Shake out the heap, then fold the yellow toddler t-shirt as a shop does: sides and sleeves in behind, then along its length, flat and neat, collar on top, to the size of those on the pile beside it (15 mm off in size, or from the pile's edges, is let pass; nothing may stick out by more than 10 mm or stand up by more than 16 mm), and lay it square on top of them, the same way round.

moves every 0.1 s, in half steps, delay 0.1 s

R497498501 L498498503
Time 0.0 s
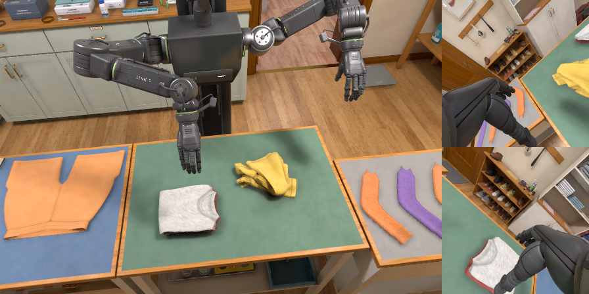C550 R473664383500600500510500400081t513490603i518589604m503590605r489590602l476588586e399609432 L588645434500600500490500600081t513510603i518411604m503410605r489410602l476412586e597617530

B500504500
B500514500
B500528500
L508502502 B500541500
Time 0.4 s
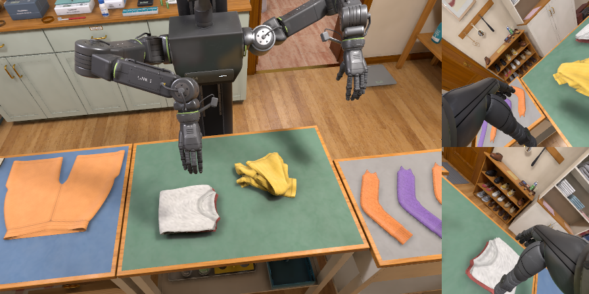C550 R475664383501600500510500400081t513490603i518589604m503590605r489590602l476588586e401609433 L590645435500600501490499600081t513510603i518411604m503410605r489410602l476412586e599617530

R511498504 B500550500
B500555500
B500555500
B500551500
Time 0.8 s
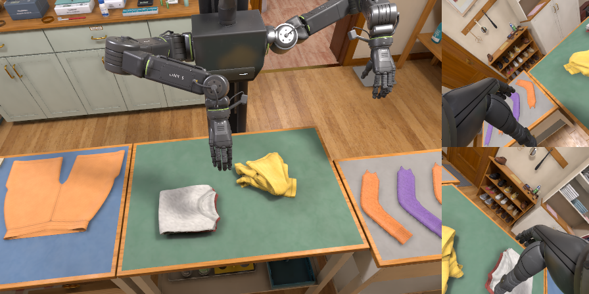C550 R498664385500600500510500400081t513490603i518589604m503590605r489590602l476588586e421609434 L613645437500600501490499600081t513510603i518411604m503410605r489410602l476412586e619617532

B500543500
B500533500
B500519500
hold
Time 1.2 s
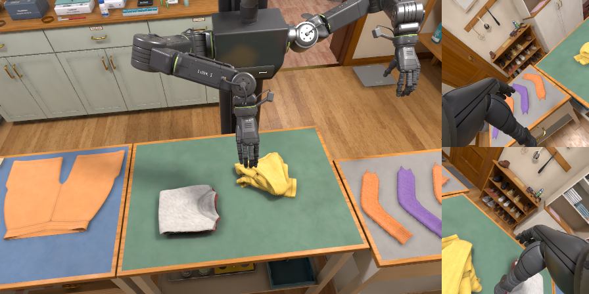C550 R515664387500600500510500400081t513490603i518589604m503590605r489590602l476588586e439610436 L630646438499600501490499600081t513510603i518411604m503410605r489410602l476412586e637617534

R492500502 L490496501
hold
hold
hold
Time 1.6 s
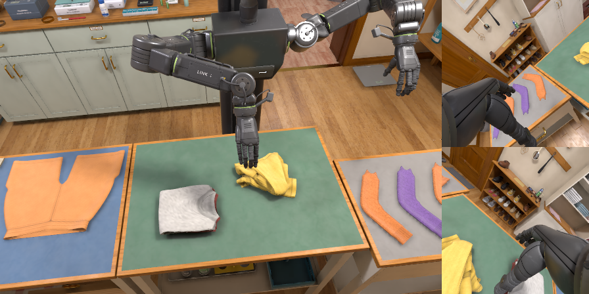C550 R513664387500600500510500400081t513490603i518589604m503590605r489590602l476588586e440610437 L629645438500600501490499600081t513510603i518411604m503410605r489410602l476412586e639617534

hold
hold
hold
hold
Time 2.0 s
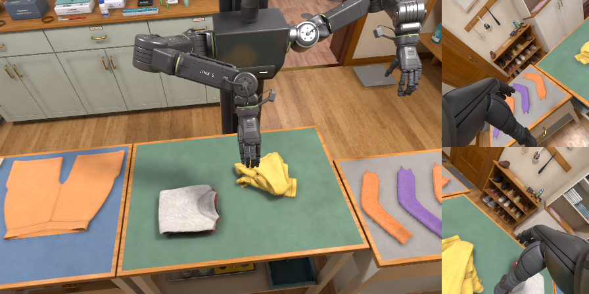C550 R515664387500600500510500400081t513490603i518589604m503590605r489590602l476588586e441609436 L630645438500600501490499600081t513510603i518411604m503410605r489410602l476412586e639617534

hold
hold
R490506513500496500500t500505501i500495501m500495500r500495500l500497502 L464516494500504500500t500495501i500505501m500505500r500505500l500503502
R485516523500490500500t500510501i500490501m500489500r500489500l500492504 L431532484500510500500t500490501i500510501m500511500r500511500l500508504
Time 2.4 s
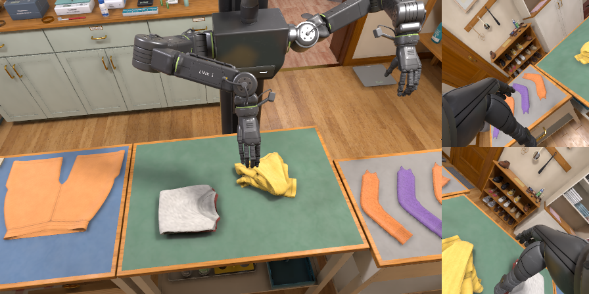C550 R515664387500600500510500400081t513490603i518589604m503589605r489590602l476588586e441609436 L630645438500600501490499600081t513510603i518411604m503411605r489410602l476412586e639617534

R478522531500486500500t500511501i500487501m500488500r500488500l500491504 L405546477500514500500t500489501i500513501m500512500r500512500l500509504
R477524533500486500500t500512500i500489500m500488500r500488500l501491504 L401548477500514500500t500488500i500511500m500512500r500512500l501509504
R477522533500486500500t500506501i500498500m500499500r500495500l501496502 L401550477500514500500t500489501i500505501m500502500r500505500l501504502
R479522534501486498500t501522499i500490500m500495500r500496500l500496501 L401550477497514501500t500499500i500500499m500501500r500501500l500504501
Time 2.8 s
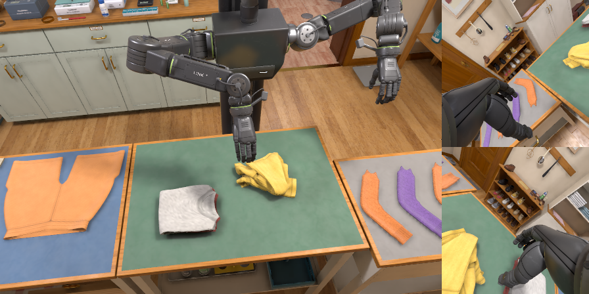C550 R511668392500600500517500402058t513504605i518574606m503575605r490575602l477577591e436611438 L615653434500600501498499600058t513496605i518426606m503425605r490425602l477422591e641619528

R479522534501486498500t500502500i500498500m500497500 L403550478497514501500t500498500i500500499m500501500r500502500e511508431
R477524533500486500500t501514498i500492499m500494499 L403548478499514502500t501480497i500510499m500507499e494468433
R477524533500486500500t500492500i500502500m500498500r500499500l500499500 L401548477499516502500t500501499i500502500m500502500r500502500
R477524533500486500500i500503500m500501500l501500500 L399548476499516502500t500505500m500501500
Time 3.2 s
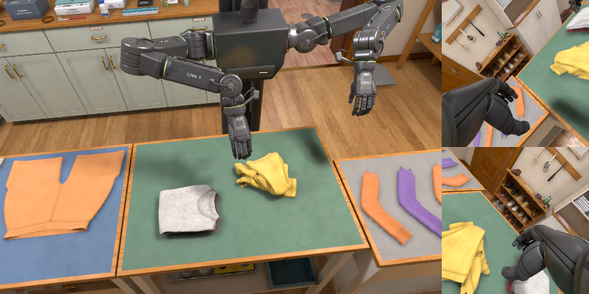C550 R508672397500600499526499403041t513516605i518568605m503571605r490573602l477574591e430614440 L598662430501600501506499600042t513484604i518431605m503428605r490427602l477426591e643620516

R477522533502486501500t499491500m500501500 L397550475499516502500
R480522532502486501500m500501500e472510514 L399550476499516502500
R480522532501486498500e471510516 L399550476499516502500t500501500
R480522532501486498500l499500500 L401550477498516503500
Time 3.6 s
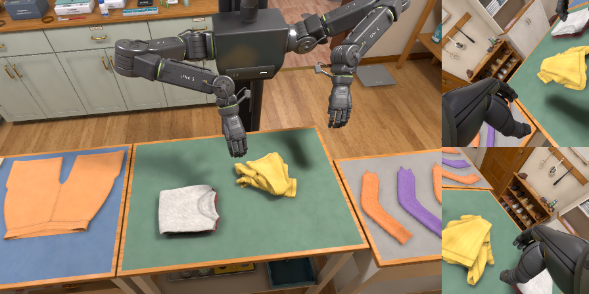C550 R504676403500600500534500406052t513507605i518572606m503572605r490572602l477574591e424616442 L581671425501600501515499599053t513494605i518428605m503428605r490427602l476426591e636605501

R479522534500486500500 L398550478498516503500
R480522532500486500500 L404548479498514503500e450500392
R486516522 L433534485e468512422
R493508512
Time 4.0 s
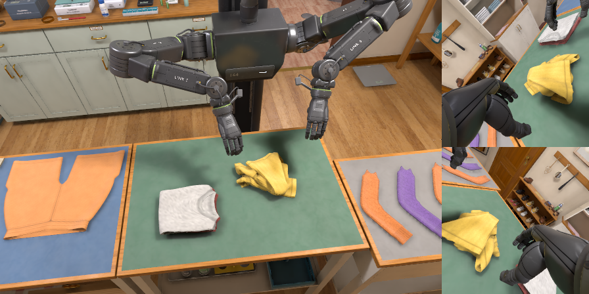C550 R500680408500600499542499409053t513507605i518572605m503572605r490572602l476574591e419619445 L564680420501600501524499597053t513494605i518428605m503428605r490427602l476426591e626599482

R499500506502498501500 L491504500499502502500
hold
hold
hold
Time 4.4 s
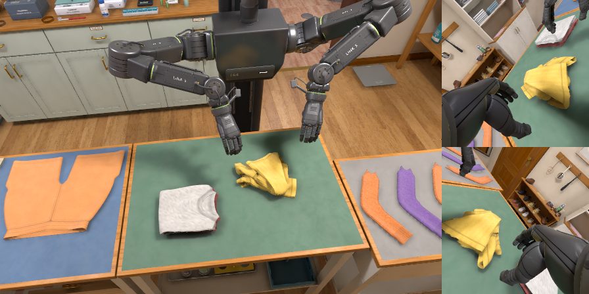C550 R500681409500600500543500410053t513507605i518572605m503572605r490572602l476574591e417620446 L562681420500600500525500597053t513494605i518428605m503428605r490427602l476426591e624600477

R500500500
hold
R501500503e502496497 L501500503e502498492
Re501492494 Le502496488
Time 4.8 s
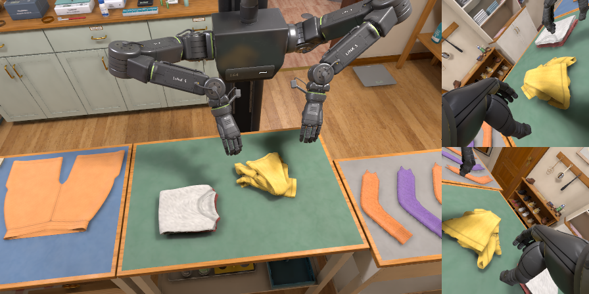C550 R500681409500600500543500410053t513507605i518572605m503572605r490572602l476574591e417620446 L562681420500600500525500597053t513494605i518428605m503428605r490427602l476426591e624601477

R499500502e502486492 Le504492481
R499502502e503484490 Le501488478
Re504482489 Le502486476
Re505480487 Le501486473
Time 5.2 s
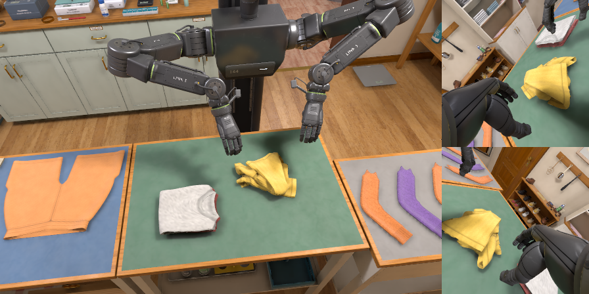C550 R500681409500600500543500410053t513507605i518572605m503572605r490572602l476574591e418617445 L562681420500600500525500597053t513494605i518428605m503428605r490427602l476426591e625599475

Re505478487 Le502488471
Re505478487 Le502488471
Re505478487 Le502488471
Re507478488 Le502488471
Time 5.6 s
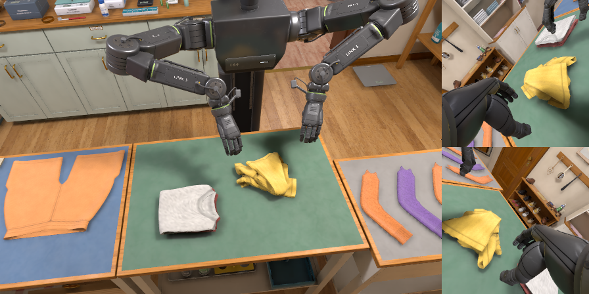C550 R500681409500600500543500410053t513507605i518572605m503572605r490572602l476574591e419614442 L562681420500600500525500597053t513494605i518428605m503428605r490427602l476426591e625597470

Re507478488 Le501488473
Re507480488 Le500490475
R501498503e506484490 Le500490479
Re505486491 Le500492484
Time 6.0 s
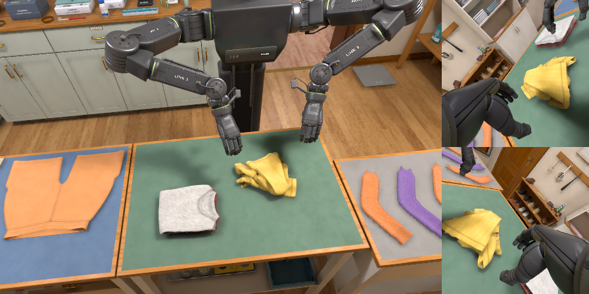C550 R500681409500600500543500410053t512507605i518572605m503572605r490572602l476574591e420610440 L562681420500600500525500597053t513494605i518428605m503428605r490427602l476426591e626594466

Re504488493 L499498502e499494486
Le499494490
R499496502 L499496502
hold
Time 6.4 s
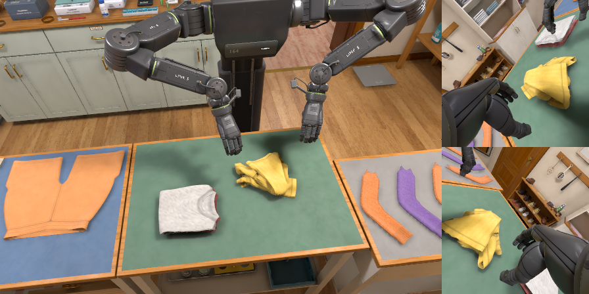C550 R500681409500600500543500410053t513507605i518572605m503572605r490572602l476574591e420608439 L562681420500600500525500597053t513494605i518428605m503428605r490427602l476426591e626593463

hold
R505502519487498495500t500504500i500496500m500496500r500496500l500496500
R511508534475498488500t500506500i500497500m500498500
R518516542464496482500t501521497i500490499m500494499
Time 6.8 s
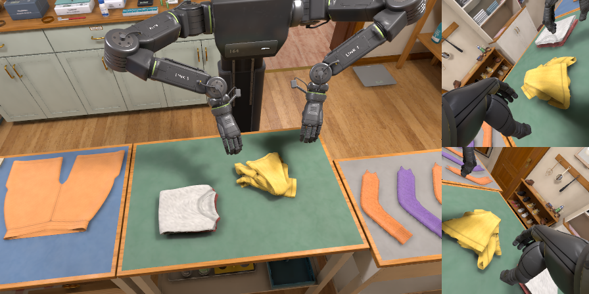C550 R501681410501600497544496410049t513509605i518570606m503570605r490570602l477572592e420608439 L562681420500600500525500597053t513494605i518428605m503428605r490427602l476426591e626593463

R520524538463496480500t500503500i500498500m500499500
R520532534462496479500t500496500m500499500e495576504
R520540530463496480500i500503500e502582505
R523548524462494479500e505594512
